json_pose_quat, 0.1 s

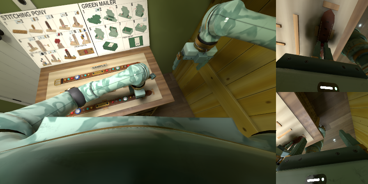R 409 -240 1028, -1 0 -100, 0 -100 0, 110. L 321 3 885, 0 0 -100, -96 -27 0, 12. Base. Camera 110 0 1397, 40 0 -92, 0 -100 0
{"right": {"position": [0.409, -0.240, 1.028], "rotation": [0.001, -1.000, 0.000, 0.006], "gripper": 0.110}, "left": {"position": [0.321, 0.003, 0.885], "rotation": [0.000, 0.798, -0.603, -0.002], "gripper": 0.012}, "base": [0.000, 0.000, 0.000]}

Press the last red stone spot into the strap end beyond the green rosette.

{"left": {"position": [0.321, 0.003, 0.877], "rotation": [0.000, 0.798, -0.603, 0.000], "gripper": 0.000}}
